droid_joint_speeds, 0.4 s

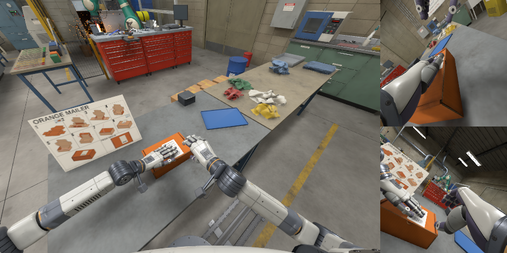R joints 8 33 -45 132 -14 -38 41, 457 -12 987, 59 39 -71, 59 39 71, 54, tips 15 12 124, 21 82 125, 4 80 126, -12 82 122, -28 84 110. L joints 15 51 -47 116 40 -29 5, 465 119 845, 24 -25 -94, -65 68 -35, 28, tips 56 -104 74, 27 -143 98, 5 -152 104, -17 -142 100, -40 -125 83. Torso joints 744. Base. Head -2 45. Camera 132 -3 1458, 71 -3 -71, -4 -100 0

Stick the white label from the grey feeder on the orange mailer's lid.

[0.05, 0.10, 0.06, 0.03, 0.13, 0.01, 0.01, 0.38, 0.000, 0.000, 0.000, 0.000, 0.000, 0.000, 0.000, 0.003, 0.000, 0.000, 0.000, 0.000, 0.000, 0.000, 0.000, -0.10, 0.58, 0.16, 0.40, 0.26, 0.04, 0.12, 0.69, 0.000, 0.000, 0.000, 0.002, -0.002, -0.005, 0.000, -0.005, -0.006, 0.000, -0.007, -0.009, 0.000, 0.000, 0.000, 0.000, 0.000, 0.000, 0.000, 0.00, 0.00]
